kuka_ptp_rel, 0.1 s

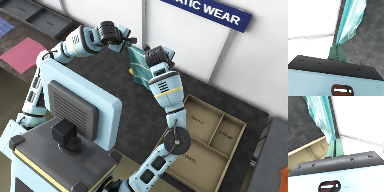R joints 152 18 -81 67 80 -94 -42, 660 -119 391, 60 0 -80, 80 0 60, 4. L joints 152 16 -79 65 -100 94 -42, 662 107 394, 60 -1 -80, -80 -1 -60, 4. Torso joints 313. Base. Camera 49 -384 1184, 44 29 -85, 55 -83 0

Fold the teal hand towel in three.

R: PTP_REL {A1 0.30, A2 1.34, A3 -0.27, A4 3.44, A5 2.67, A6 -1.59, A7 2.45}
R: GRIP(0.0)
L: PTP_REL {A1 -0.26, A2 1.38, A3 0.62, A4 3.56, A5 1.98, A6 2.12, A7 2.56}
L: GRIP(0.0)
